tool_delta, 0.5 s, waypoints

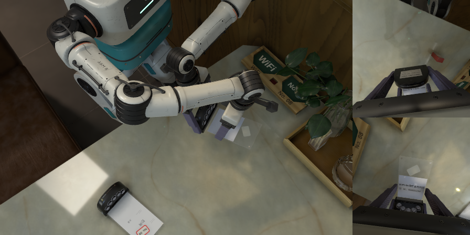R 87 1116 573, -18 98 9, -46 0 -89, 95. L 22 1123 607, 26 96 -14, 46 1 89, 108. Base. Camera 1216, -6 88 47, 100 6 0

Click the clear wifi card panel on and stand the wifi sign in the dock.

R514499498500498499490 L493501501500499499490 B500500500
